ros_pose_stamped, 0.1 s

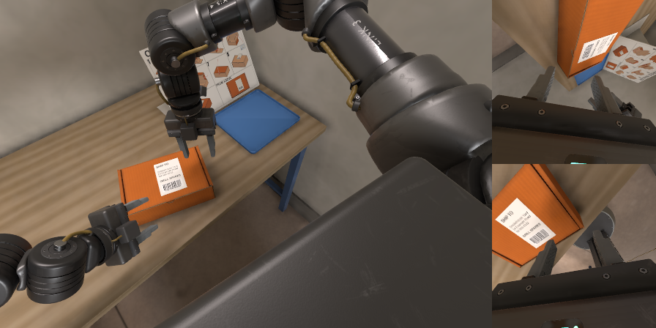R 507 -140 187, -16 3 -99, -51 -86 6, 60. L 427 42 155, 45 -60 -66, 75 -15 64, 60. Base. Camera 111 -38 688, 49 -30 -82, -53 -85 0
right_pose: {position: {x: 0.5073, y: -0.1399, z: 0.1866}, orientation: {x: 0.960, y: -0.267, z: -0.084, w: 0.006}}
right_gripper: {position: 0.0600}
left_pose: {position: {x: 0.4272, y: 0.0417, z: 0.1547}, orientation: {x: 0.757, y: 0.507, z: 0.022, w: 0.411}}
left_gripper: {position: 0.0596}
base: {forward: 0.0000, left: 0.0000, turn_left: 0.000}

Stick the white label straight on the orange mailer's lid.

finished: true
